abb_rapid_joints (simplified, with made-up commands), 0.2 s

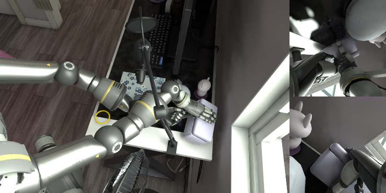R joints 74 -1 -21 35 147 72 -106, 822 -219 55, 12 -21 -97, 59 -77 24, 81, tips 13 -19 98, 17 113 88, 3 115 89, -11 113 87, -24 100 76. L joints 79 -3 -97 48 -84 -26 -10, 757 -196 131, 66 -47 59, -28 57 77, 0, tips 28 -66 79, 22 -80 106, 4 -34 54, -8 -32 49, -19 -31 46. Torso joints 192. Camera 382 -459 957, 29 42 -86, 83 -56 0
T_ROB_R: MoveAbsJ [74.3,-1.2,-21.1,35.3,147.2,71.8,-105.6], v10, fine, tool0;
T_ROB_R: g_MoveTo 80.6;
T_ROB_R: Set_thumb [12.6,-19.3,98.3];
T_ROB_R: Set_index [17.3,113.3,88.0];
T_ROB_R: Set_middle [3.1,114.7,89.4];
T_ROB_R: Set_ring [-10.7,112.6,86.6];
T_ROB_R: Set_little [-24.1,100.0,75.9];
T_ROB_L: MoveAbsJ [79.1,-2.7,-96.7,48.2,-83.9,-25.7,-10.4], v10, fine, tool0;
T_ROB_L: g_MoveTo 0.0;
T_ROB_L: Set_thumb [27.8,-65.8,79.4];
T_ROB_L: Set_index [22.4,-80.2,105.7];
T_ROB_L: Set_middle [4.4,-33.8,54.2];
T_ROB_L: Set_ring [-8.4,-31.8,49.5];
T_ROB_L: Set_little [-18.6,-31.5,45.7];
Set_torso [192.5];

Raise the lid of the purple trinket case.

T_ROB_R: MoveAbsJ [74.9,-1.6,-20.1,32.0,149.1,70.6,-105.8], v150, fine, tool0;
T_ROB_R: Set_thumb [12.6,-19.5,98.2];
T_ROB_R: Set_index [17.8,101.2,96.5];
T_ROB_R: Set_middle [3.6,102.6,96.6];
T_ROB_R: Set_ring [-10.2,109.8,88.6];
T_ROB_R: Set_little [-24.1,99.0,76.9];
T_ROB_L: MoveAbsJ [79.5,-3.6,-97.2,46.4,-84.6,-25.3,-8.8], v60, fine, tool0;
T_ROB_L: Set_thumb [27.7,-65.4,79.7];
T_ROB_L: Set_index [29.0,-110.7,90.7];
T_ROB_L: Set_middle [4.4,-33.8,54.1];
T_ROB_L: Set_ring [-8.4,-32.1,49.6];
T_ROB_L: Set_little [-18.5,-31.5,45.7];
Set_torso [189.9];
